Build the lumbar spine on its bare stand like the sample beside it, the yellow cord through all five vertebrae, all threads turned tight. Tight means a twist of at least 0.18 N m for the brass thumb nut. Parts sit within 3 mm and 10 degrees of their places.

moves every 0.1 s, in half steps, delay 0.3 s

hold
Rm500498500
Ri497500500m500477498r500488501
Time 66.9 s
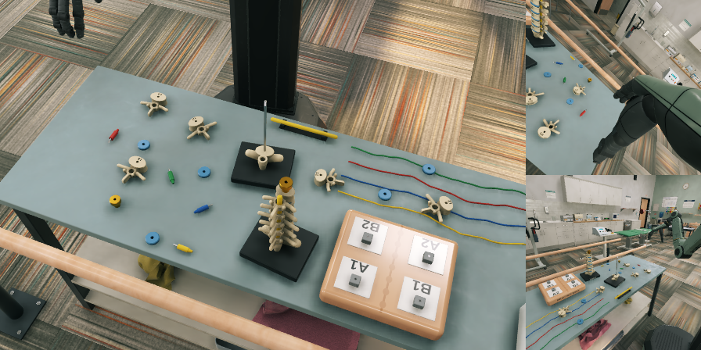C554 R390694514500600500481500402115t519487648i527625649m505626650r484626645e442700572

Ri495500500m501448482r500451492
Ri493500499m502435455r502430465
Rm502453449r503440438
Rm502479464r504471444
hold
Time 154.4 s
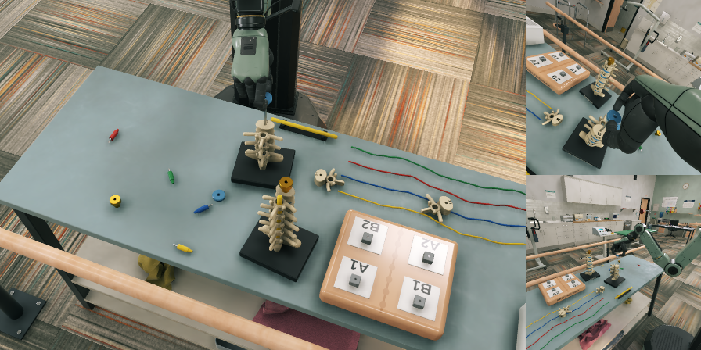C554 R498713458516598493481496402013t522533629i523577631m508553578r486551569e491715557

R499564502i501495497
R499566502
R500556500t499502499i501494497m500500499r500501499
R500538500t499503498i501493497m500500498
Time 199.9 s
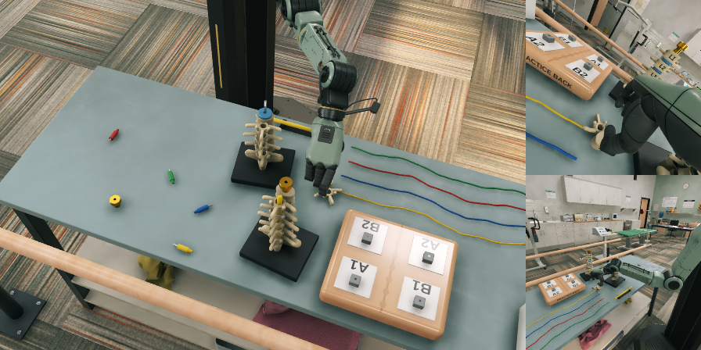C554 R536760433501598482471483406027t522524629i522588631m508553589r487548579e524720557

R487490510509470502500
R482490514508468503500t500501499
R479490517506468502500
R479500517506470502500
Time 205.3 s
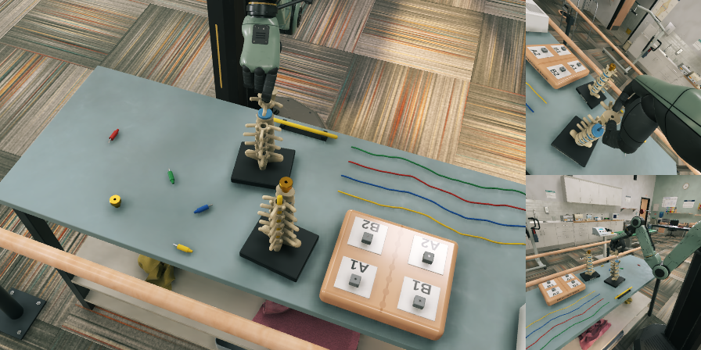C554 R498704458500600497487497401012t522534630i523576631m508554576r486551568e510715542

R498510499498500493500
R498518496497500485500
R497518498
R498516499499500494500
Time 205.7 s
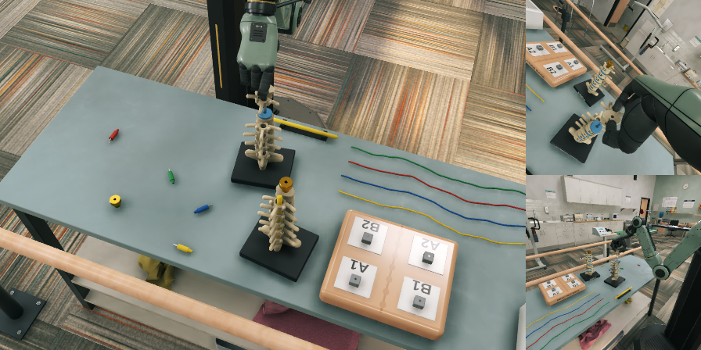C554 R497704458499600497485497401012t522534630i523576631m508554576r486551568e510715542

R500518500
R500522500
R500528500
R500532500
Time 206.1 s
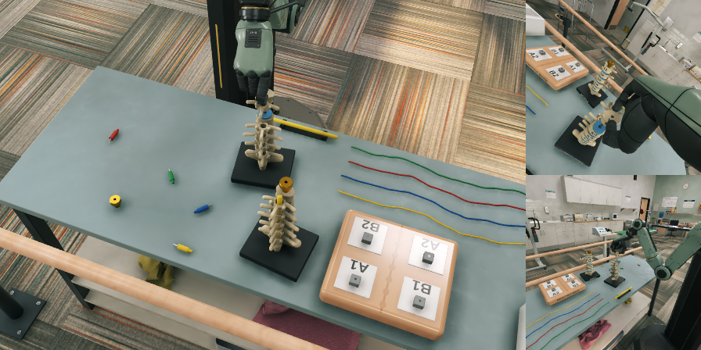C554 R497707458507600496485497401012t522534630i523576631m508554576r486551568e509716545

R500530500
R500526500
R500514500
hold
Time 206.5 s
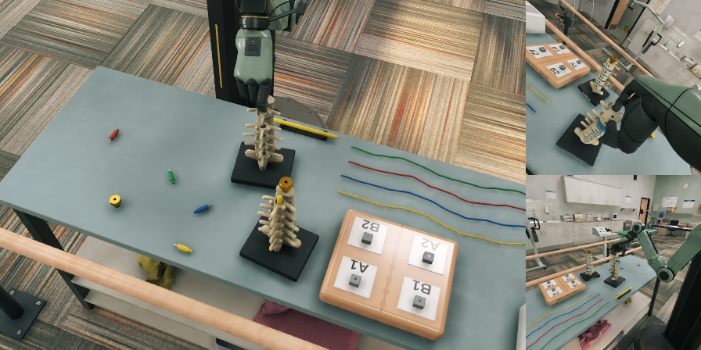C554 R497713458507600496485497401012t522534630i523576631m508554576r486551568e510718549

hold
Rt500509496i502491496r500500499
R500498500t500503499i501497499
R500496500t500499500i500501500r500500501
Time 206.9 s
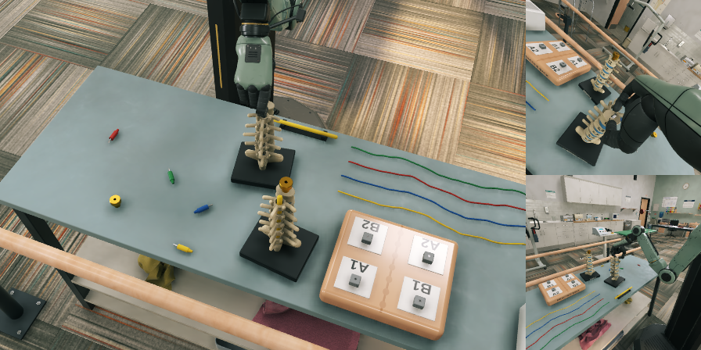C554 R497717458507600496485497401012t522534630i523576631m508554576r486551568e511719552

R500492500r500500501
R497480500t500498500i499502500
R497466500t500497500i499504500m500499504r500499503
R497456500t500494500i499507499m500500507r500499506
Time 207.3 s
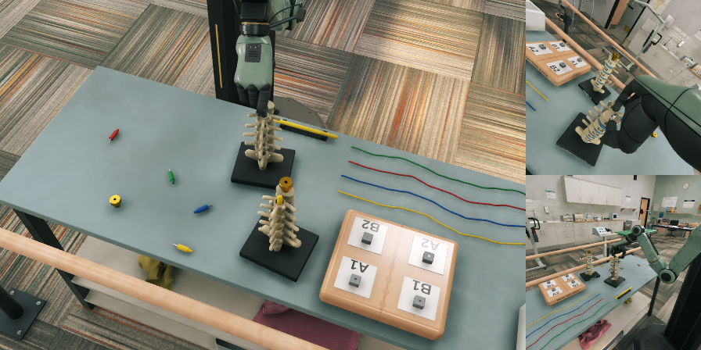C554 R497716458507600496485497401012t522533630i524576631m508554576r486551568e511719552

R498452499t500492500i499509499m500500507r500497508
R500468500i499507499m500500507r500499506
Rt500498499m500499506r500499505
Rm500499505
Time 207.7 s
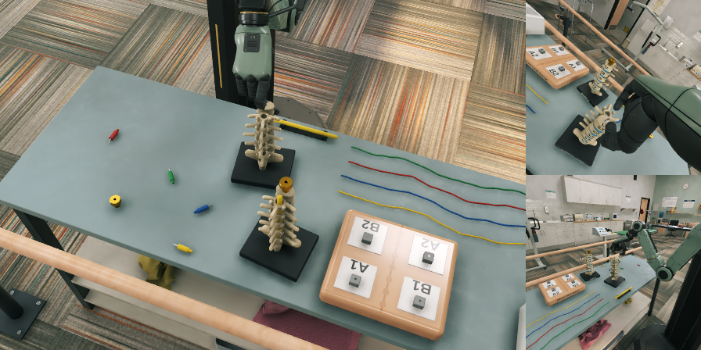C554 R497709458507600495485497401020t522528630i523582631m508553581r487550573e509717547

Rm500500503
Ri500501501m500500502r500500501
Rt500498504i499504506
Rt500489515i497516516
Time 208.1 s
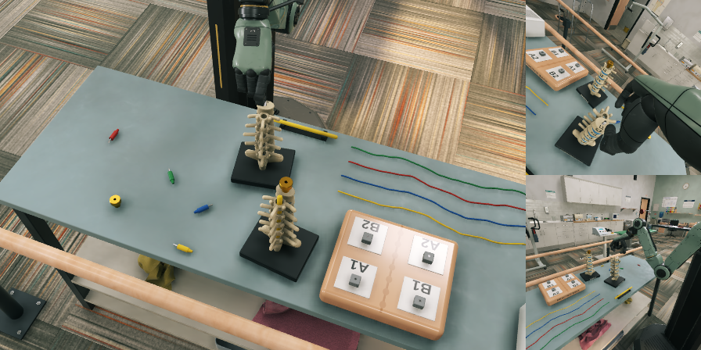C554 R497706458507600496485497401026t522525629i522587630m508552588r487549579e508716544

Rt502475519i497529517
Rt500468514i499531510
Rt499474504
Rt496486499
Ri500502500
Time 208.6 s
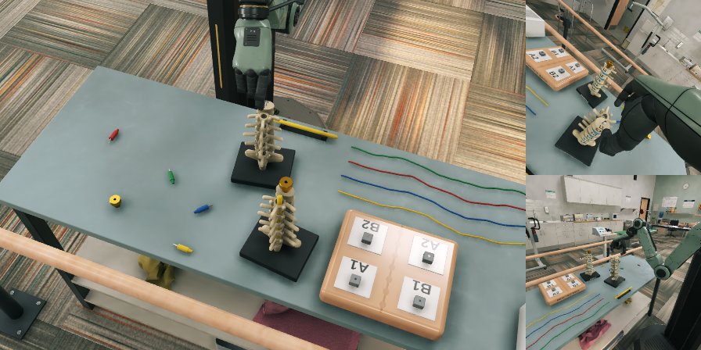C554 R497706458507600496485497401046t523513643i519605646m508552589r487549580e508716544

hold
hold
hold
R525502504501504506500t500506501i500498500
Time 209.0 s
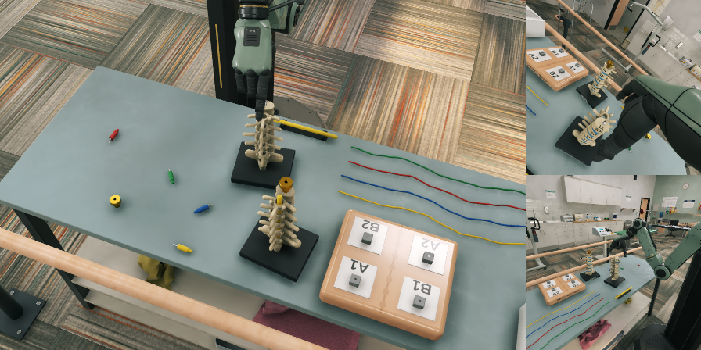C554 R497706458507600496485497401082t520488648i519625648m508552589r487549580e508716544

R549508508501508511500t500510501i500495501
R568524513503512515500t500512501i500492502
R579542516505514517500t500511500i500491501
R580554518505514517500t500511500i500489501
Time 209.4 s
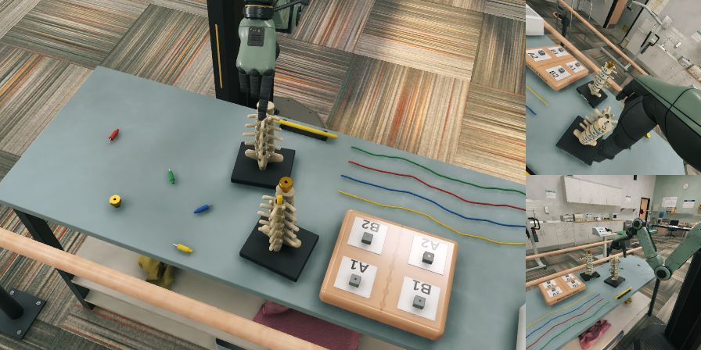C554 R500706458505600496483497401078t519491648i519624649m508552589r487549580e510716545

R576558520505512517500t500511500i500489500
R572562521508510516500t500511500i500490500
R568568523508510516500t500511500i500490500
R562574528506508515500t500511500i500490500
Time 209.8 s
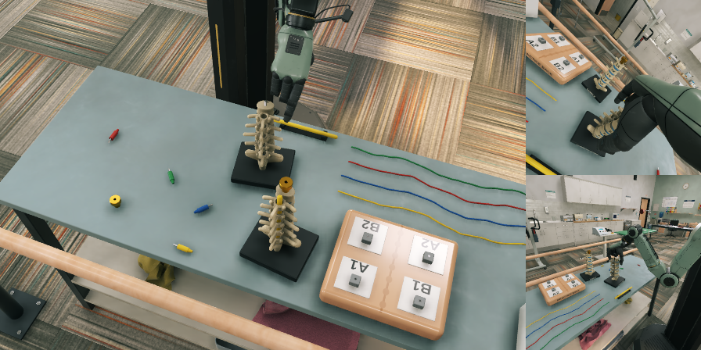C554 R516716462492600499473497404057t520505649i519611650m508552589r487549580e520719553

R554576532506506512500t500510500i500489500
R551574535507504513500t500509500i500489500
R554574535509502515500t500508500i500489500
R558574533509502517500t500509500i500489500
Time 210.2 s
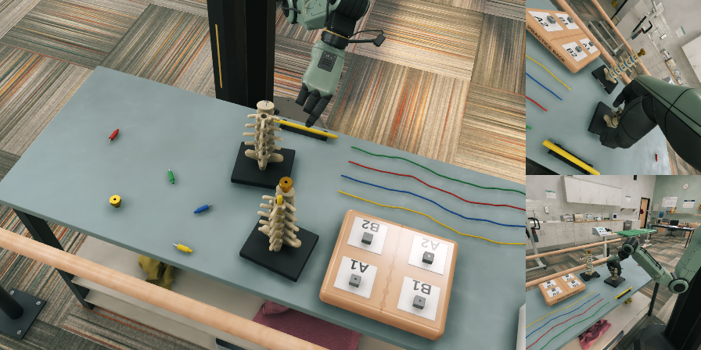C554 R530731468479598505467498406038t519519649i520598650m508552589r487549580e525721563

R555572531509502517500t500509500i501489500
R544564525507502513500t500501499i500496499
R529554518504502508500t501507498i501491498m500500498r500500498
R515532510503500502500t500501500i500497500m500501500r500499500
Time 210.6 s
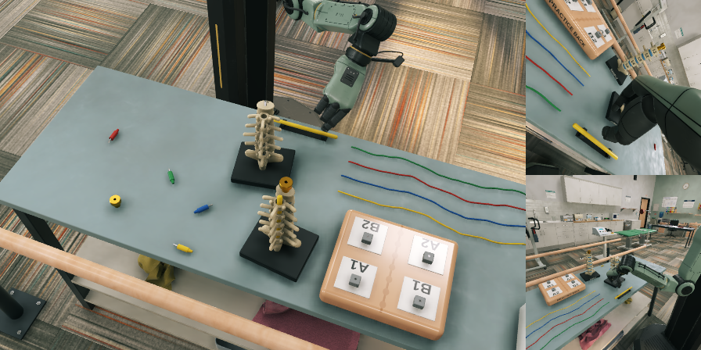C554 R542748476467594512465499406020t519529649i520585650m508552589r487549580e526722569

R505510504m500500501r500500501
Rt500500501m500500501r500500501
Rt500505499i501494499m500500499r500501499
R500502500t500501500i500499500m499500500r500501500
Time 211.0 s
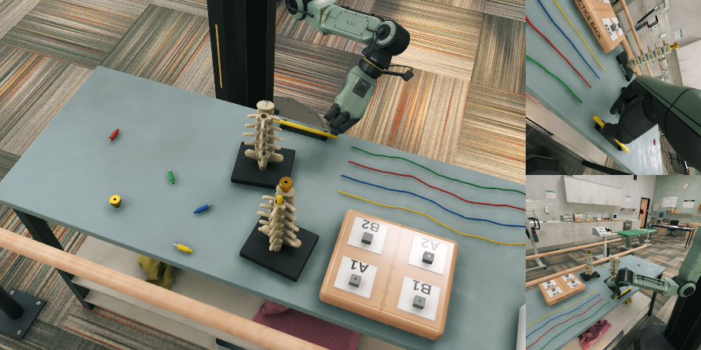C554 R547757480462591515464500407012t520534648i521578650m508553589r487548579e528722570

R500518500m500500501r500500501
R500534500m500500501r500499501
R500536500
R501532498
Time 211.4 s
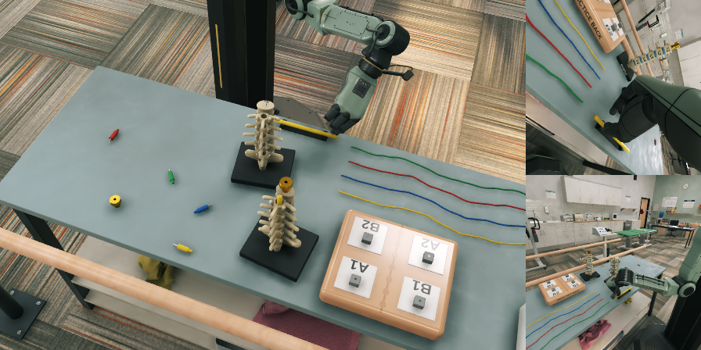C554 R547758480462591515464500407009t520536648i521576650m508552589r487549579e528722570

R500528500
R500522500
R499512502
R500504500
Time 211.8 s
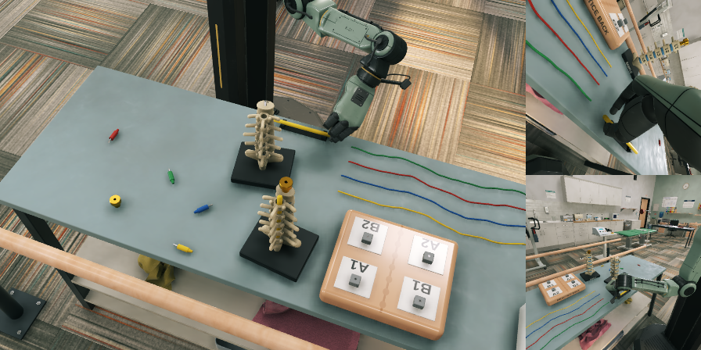C554 R547765480462591515464500407011t520534648i521577650m508552590r487548580e527723571

hold
hold
Rt500501500i500499500
Rt500505500i501495500
hold
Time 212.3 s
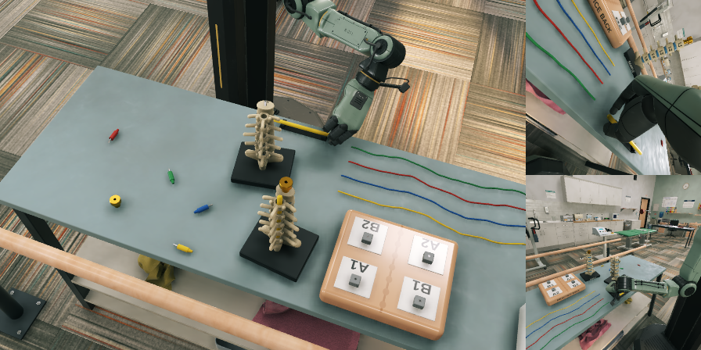C554 R547768480462591515464500407011t520534648i521577650m508552590r487548580e527723571

Rt500504500i501495500
Rt500504500i500495500
Ri500495500
Rt500504500i500495500
Rt499504500
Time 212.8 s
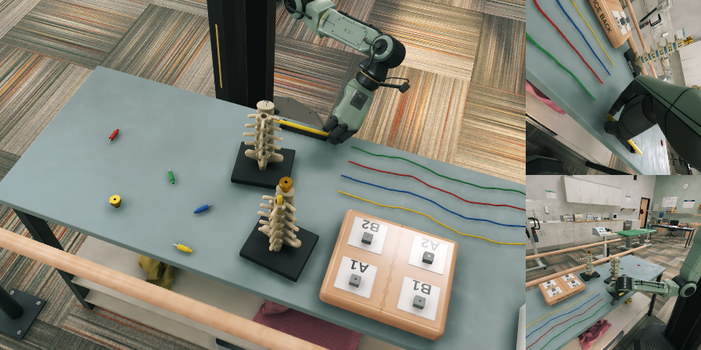C554 R547768480462591515464500407004t520539648i522572650m508552590r487548580e527723571

Rt500503499i501496499m500500499r500500499
Rt501508497i502491496m500500496r500500497
R500498500t501512496i502487495r500500496
R500488500m500500496
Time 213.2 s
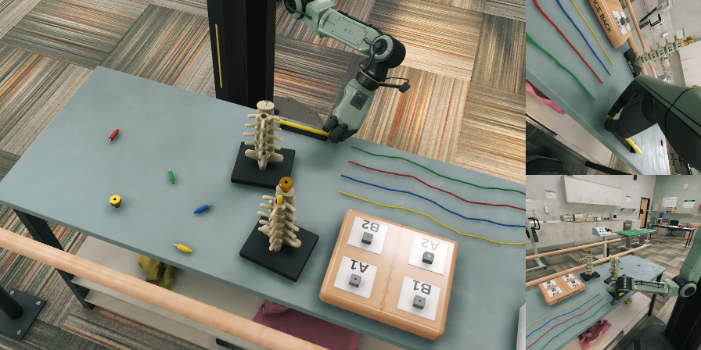C554 R547768480462591515464500407000t519542649i521569651m508552590r487548580e527723571

R500476500m500500496r500500496
R500470500m500500496
R500468500t502512496m500500496r500500497
R495458496498504496500m500500496r500501497
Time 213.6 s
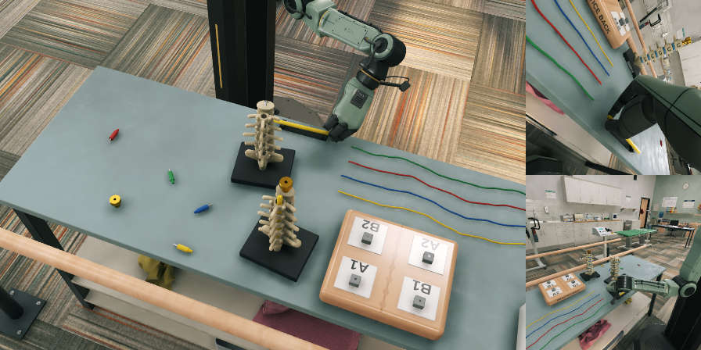C554 R547766480462591515464500407000t519542648i522567650m508553585r487548576e527723571

R489446489496510492500
R479438481492516484500m500500497r500501497
R473434476489520479500m500500497r500501497
R471436475487522477500
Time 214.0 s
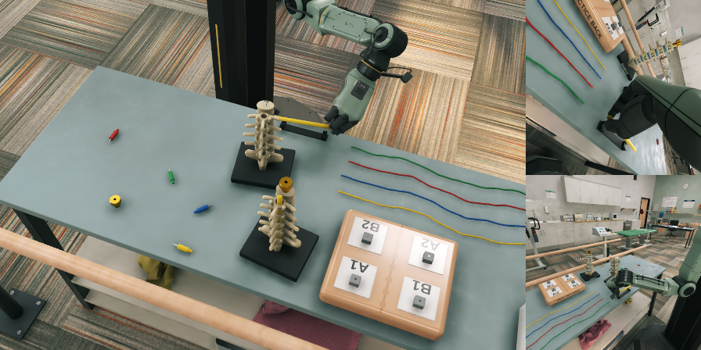C554 R546757479465592514462500407000t519543648i522567650m508553580r487549572e527722570

R470442474487522477500m500501498r500501498
R471446475486522479500
R473446473485524480500r500502499
R471444475485524480500
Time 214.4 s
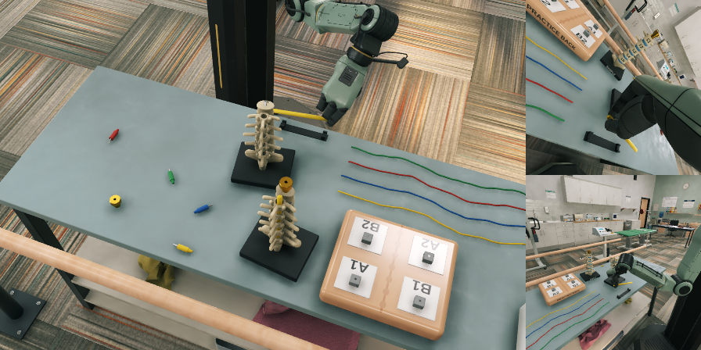C554 R541744474483598510449500414000t519543648i522567650m508553577r487550569e528722566

R473440473482522481500
R473436473481522480500
R473432473479522481500
R475428473480520484500
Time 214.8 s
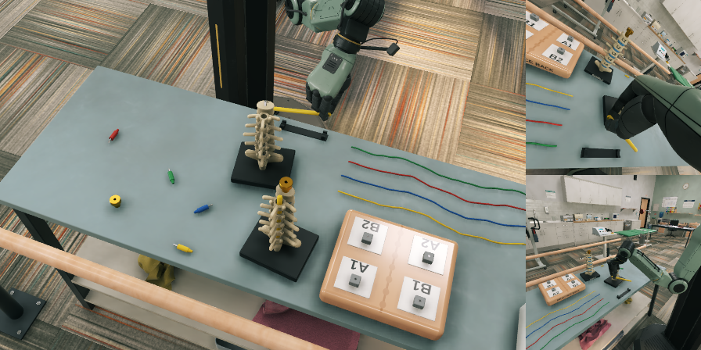C554 R536731467500600500434500425000t519543648i522567650m508554576r486552567e528721561

R477426471480520484500
R476422469478522483500
R476418469477522484500
R476416469476520486500
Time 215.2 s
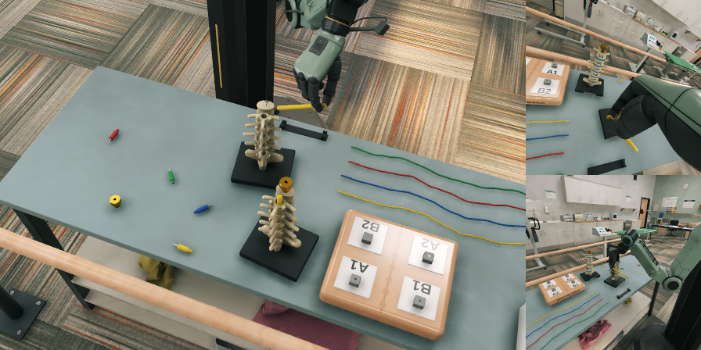C554 R531716460513598484423500436000t519543648i522567650m508554576r487552567e527719554

R478414470476520486500
R478414470474520487500
R477416471476520489500
R477420477475520490500
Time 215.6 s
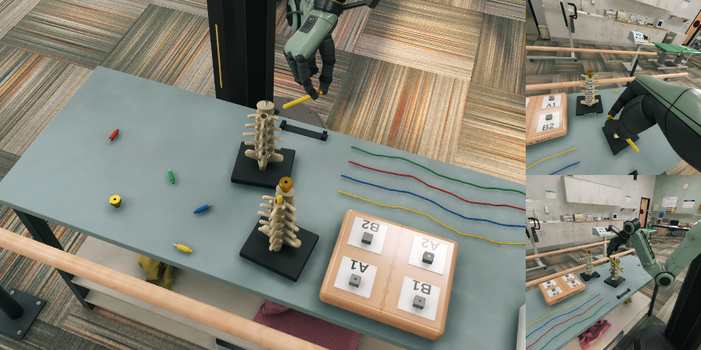C554 R526697453521591464414500449000t519543648i522567650m508554576r487552567e528716544

R474426482473522489500
R471436488473522492500
R471444495474522495500
R468452502474524495500
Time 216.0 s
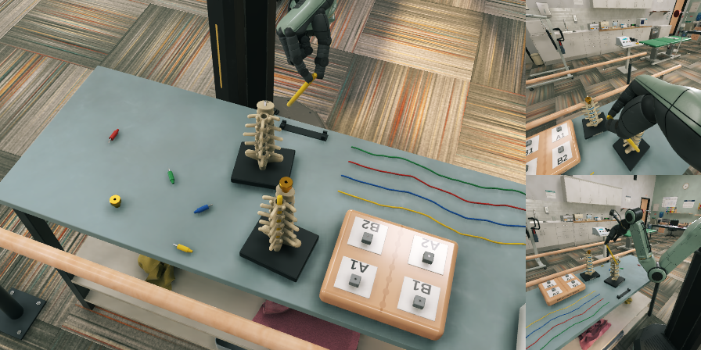C554 R521678446522580444407500464000t519543648i522567650m508554576r487552567e528711534

R465462508474524495500
R462476519475526496500
R459486526476526499500
R458496531476526499500
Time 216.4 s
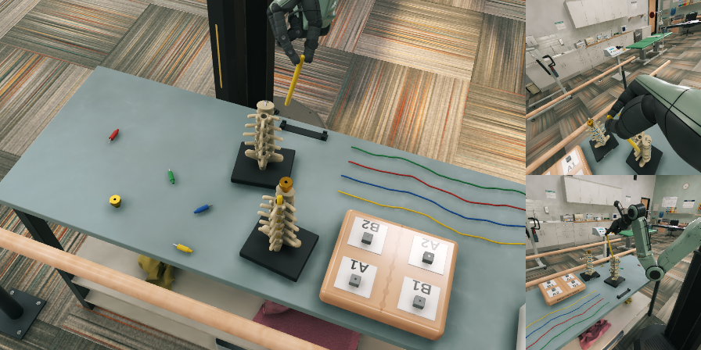C554 R514666444515566426402500480000t519543648i522567650m508554576r487552567e528709531

R457504535477526500500
R460514532479524501500
R467522525480520502500
R480518515489512501500
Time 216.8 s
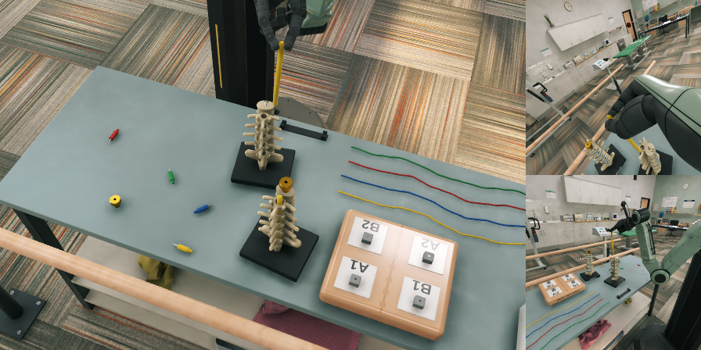C554 R504663450501551414400500500000t519543648i522567650m508554576r487552567e527713538

hold
R500500500500502500500t503512496i502489496
hold
hold
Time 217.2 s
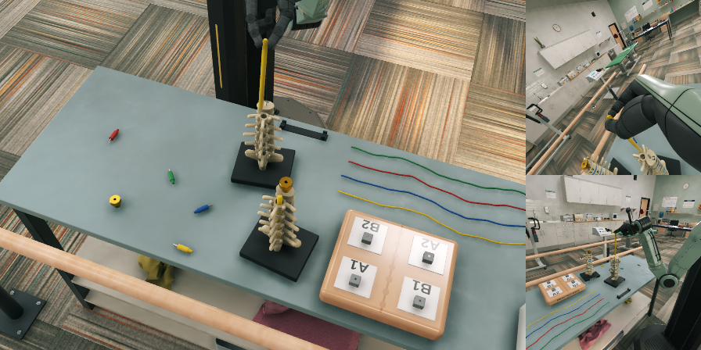C554 R497666454490541409401500511000t519543648i522567650m508554576r487552567e525718550

R498508499
R497518498500500497500
R497520498498500496500
R497520498
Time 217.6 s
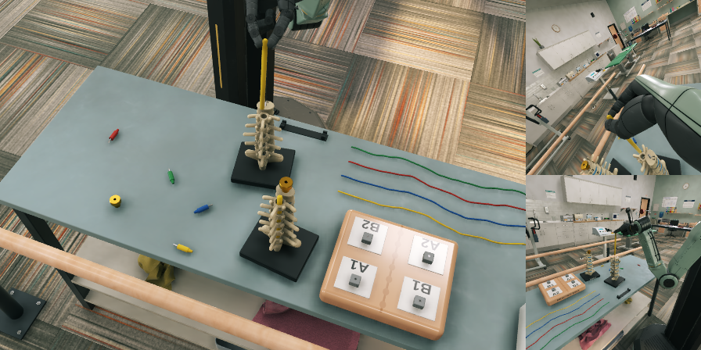C554 R497666454489541409401500512000t520543648i522567650m508554576r487552567e526718550

R498518499
R500518500
R500518500
R500520500
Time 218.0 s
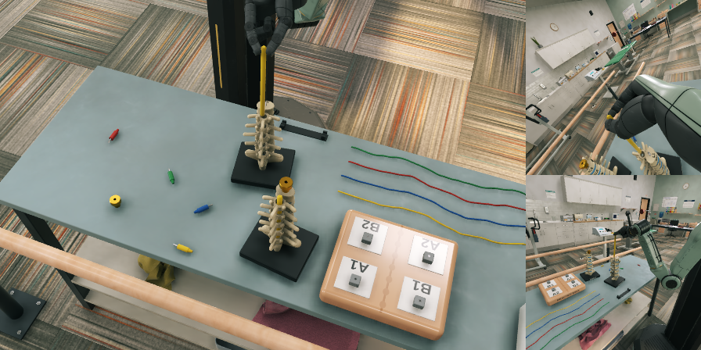C554 R497670453490540409401502512000t520543648i522567650m508554576r487552567e525719554

R500524500
R500528500
R502532501
R502536501
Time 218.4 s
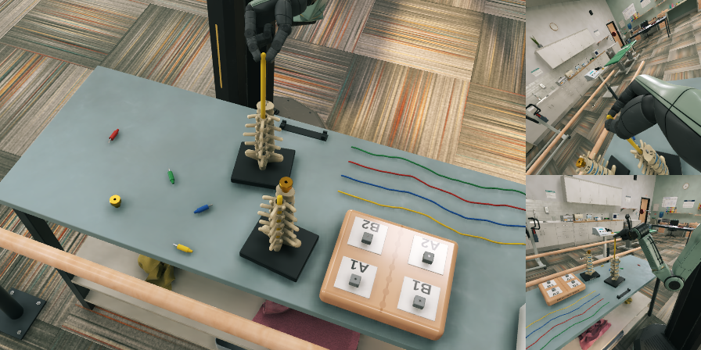C554 R497675453490540409401502512000t520543648i522567650m508554576r487552567e524720558

R500538500
R500540500
R500540500
R500540500
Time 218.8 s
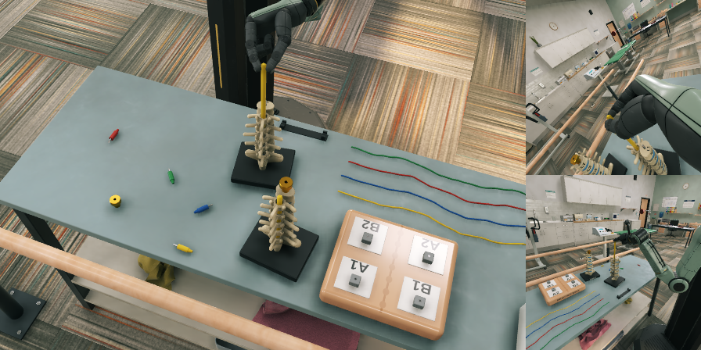C554 R497682453490540409401502512000t520543648i522567650m508554576r487552567e523722564

R500540500
R499540502
R499540502
R502540501
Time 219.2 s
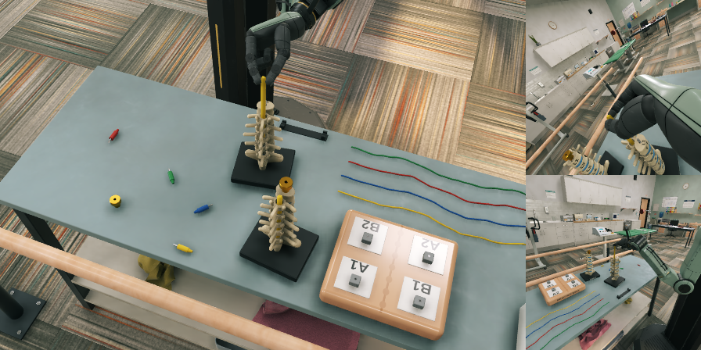C554 R497691453490540409401502512000t520543648i522567650m508554576r487552567e522723570

R502540501
R500540500
R500540500
R500538500
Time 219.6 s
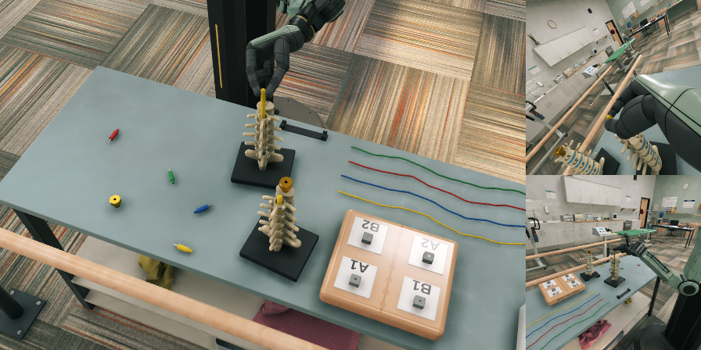C554 R497700453490540409401502512000t520543648i522567650m508554576r487552567e520723576

R500532500
R500528500
R499524502
R500520500
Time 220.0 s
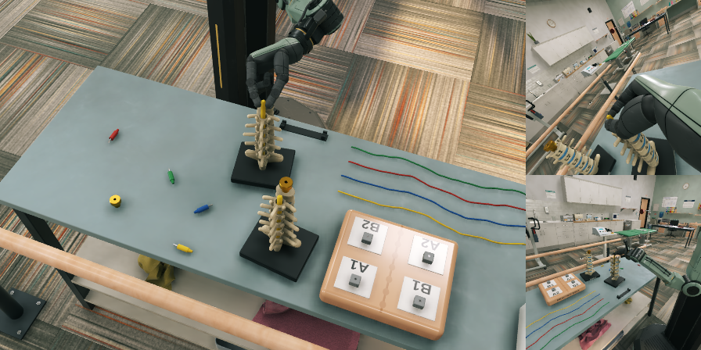C554 R497709453490540409401502512000t520543648i522567650m508554576r487552567e520723581

hold
R502502501
hold
hold
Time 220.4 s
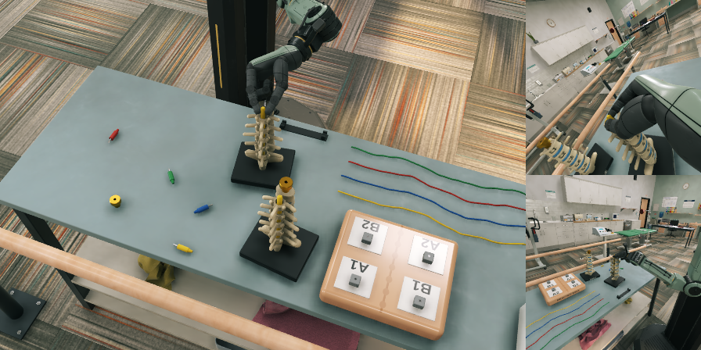C554 R497714453490540409401502512000t520543648i522567650m508554576r487552567e519723583

hold
Rt502509498i501491497
Rt501503499i501497499
Rt500499500i500501500
hold
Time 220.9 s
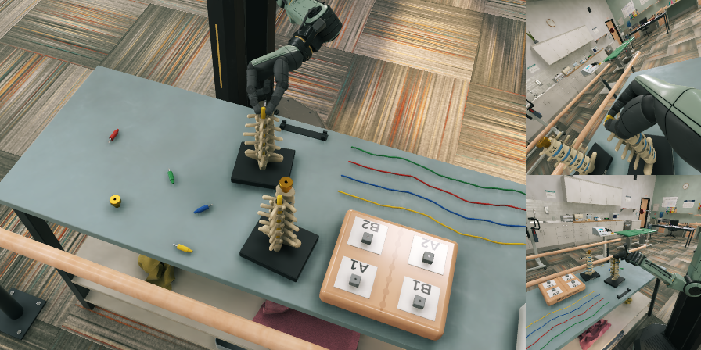C554 R497714453490540409401502512000t520543648i522567650m508554576r487552567e519723583

Rt500499500i500501500
Ri500501500
Rt500498500i499502500
hold
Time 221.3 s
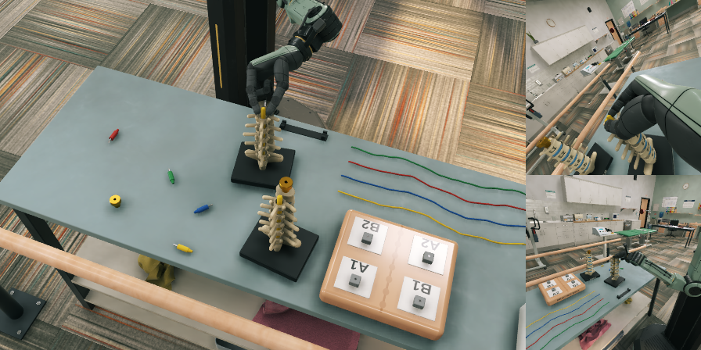C554 R497714453490540409401502512001t520541648i522569650m508554576r487552567e519723583

Rm500500501r500500501
Ri500503500m500501504r500498505
R500498500m500500506r500499506
R500486500m500499505r500499506
R500472500m500498508r500499506
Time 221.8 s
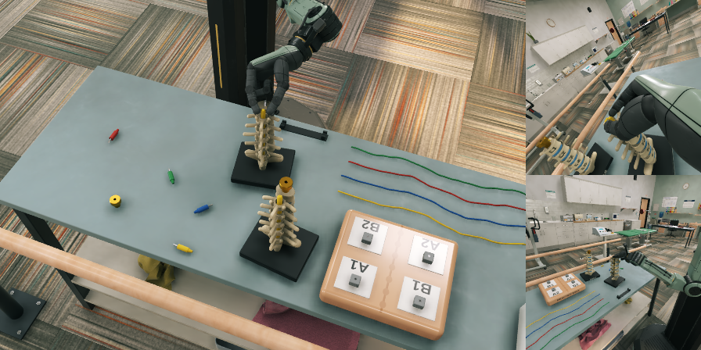C554 R497714453490540409401502512004t520539648i521571650m508554576r486552568e519723583

R500464500r500498505
R500462500m500500506r500498504
R498460499r500499503
R498462499
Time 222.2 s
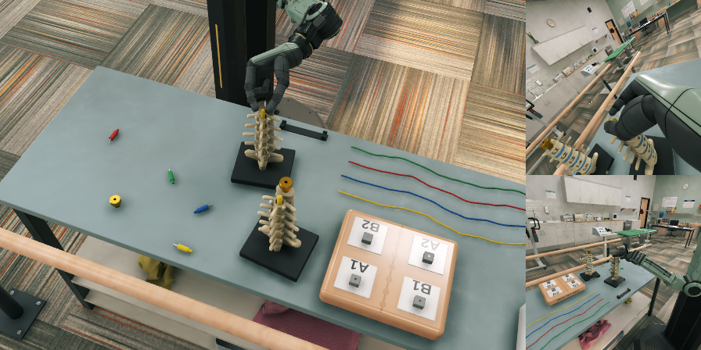C554 R497710453490540409401502512005t520539648i521574650m508553583r487550575e519723582

R500478500
hold
hold
hold
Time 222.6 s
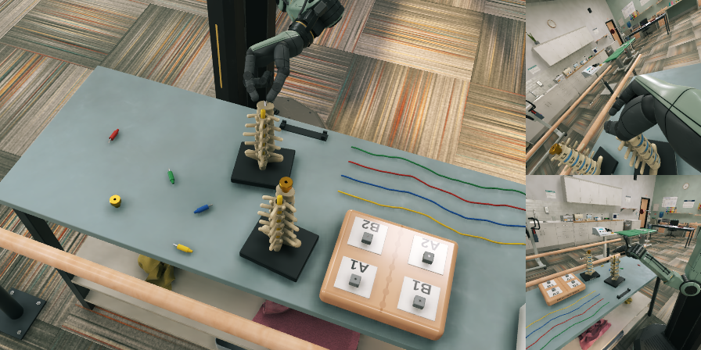C554 R497702453490540409401502512005t520539648i521574650m508553589r487548580e520723578

Rt500498501i499503501m500500502
Rt499488503i500515503m499501514
Rt499471503i502531503m498512537
Rt500459500i507540500m498545554
Rt501464497i506533496m501569544
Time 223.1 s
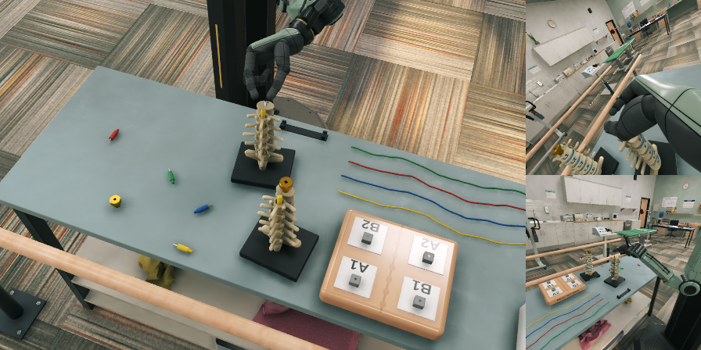C554 R497701453490540409401502512007t520538649i521575651m508553590r487548580e520723577

Rt501474496i507522496m502551523
Rm502529503
Rm501512500
Rm500509499
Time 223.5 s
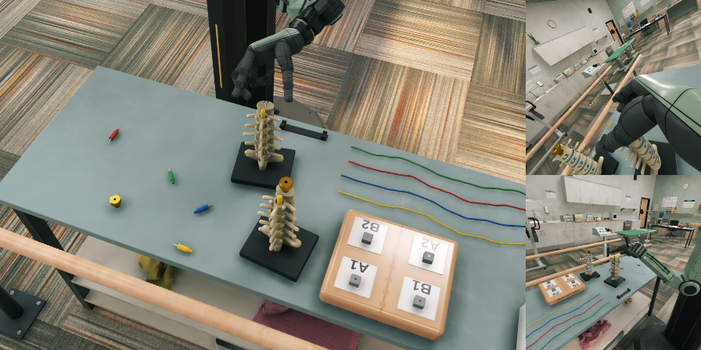C554 R497701453490540409401502512096t519496650i527616652m507606650r487548580e520723577

hold
hold
R473510492508492499500t500508501i501497500m500496500
R447522483517484498500t500512501i501493500m500492500
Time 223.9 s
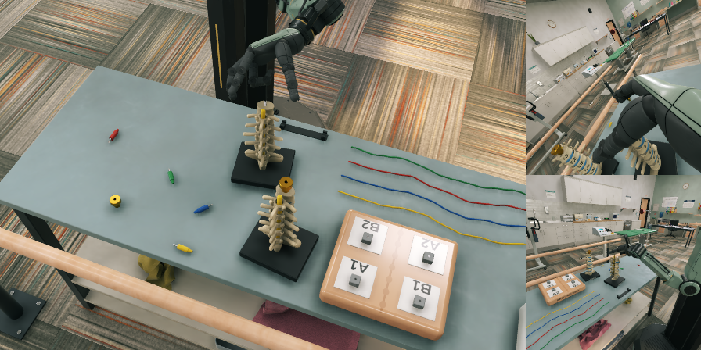C554 R497701453490540409401502512115t520487647i530624650m508625650r487548580e520723577

R431528478521478499500t500514501i500491500m500490500
R425530476524476501500t499512500i500492499m500489500
R422532476524476501500t499511500i500493499m500489500
R422534476526476503500t500511500i500491500m500489500
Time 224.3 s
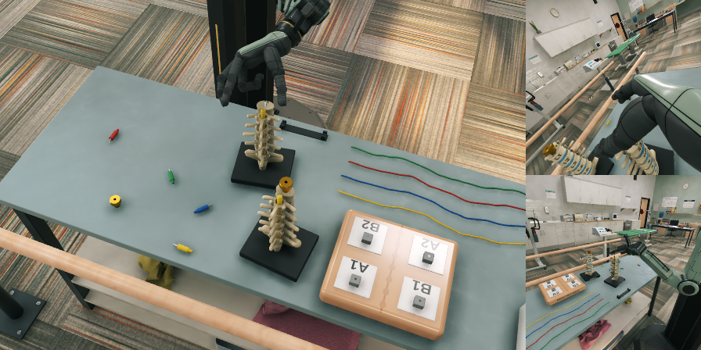C554 R490705451498548412400502504103t520496649i531617651m508620650r487548580e520723577

R422536476525476504500t500511500i500490500m500489500
R420540475525476504500t500511500i500489500m500489500
R419542474525476507500t500510500i500489500m500489500
R417542473524476509500t500510500i500489500m500489500
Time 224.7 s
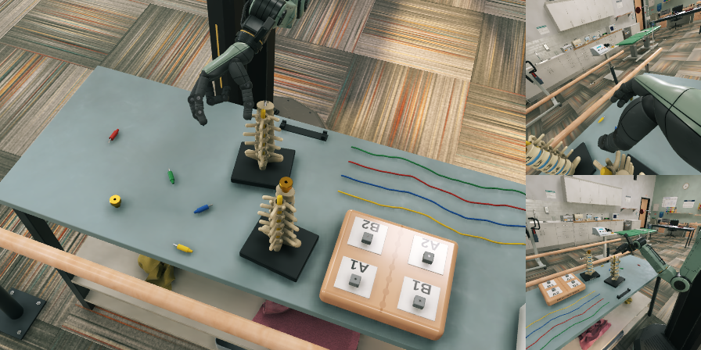C554 R474713446513563424401502485077t519510649i531607650m508606650r487548580e517723570

R420544472524476509500t500508500i500489500m500489500
R420546472525476510500t500498500i500498500m500498500
R420548472524476511500t500502500i500498500m500498500r500500499
R421546474523476513500t500499500i500498500m500499500r500501500
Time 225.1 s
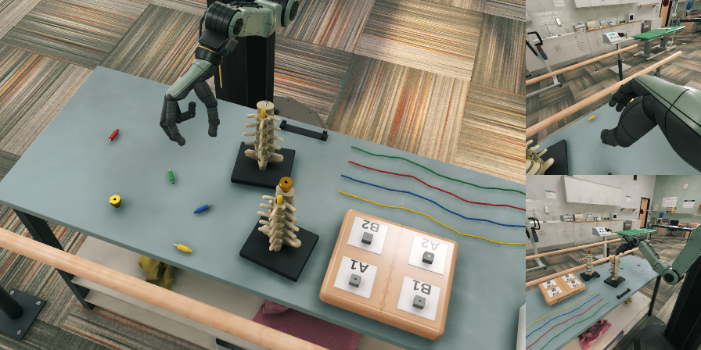C554 R457723440522577440406502467051t519522649i531593650m508592650r487548580e508720558

R423544475522476515500t500504500i500495500m500495500r500501500
R426542477520476516500t500501500i500499500m500499500r500500501
R431540478519474515500t501507499i500497499m500498499r500500499
R434536481519474515500t500501500i500498500m500499500r500499500
